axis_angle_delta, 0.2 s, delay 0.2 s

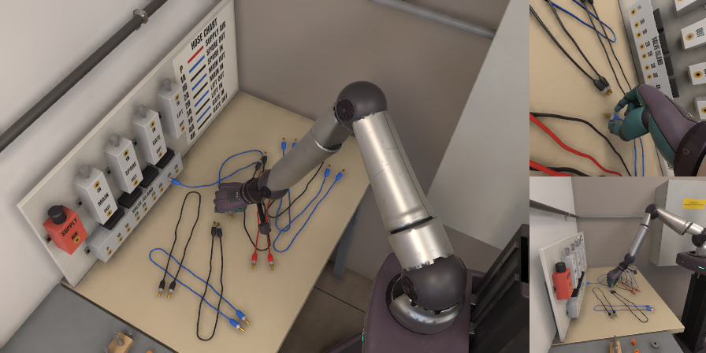R 559 -252 21, 13 -35 -93, 94 34 1, 12, tips 15 28 124, 15 66 126, 7 43 73, -10 41 65, -21 39 59. Base. Camera 245 507 1280, 16 -57 -80, -96 -27 0

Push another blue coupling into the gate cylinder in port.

position: 0.1 -0.7 1.3; rotation: 0.96 0.28 -0.10 20.9; gripper: 1.2; thumb: 0.0 0.0 0.0; index: 0.0 0.0 0.0; middle: 0.0 0.1 0.1; ring: 0.0 -0.1 0.1; little: 0.0 0.0 0.0
base: 0.0 0.0 0.0
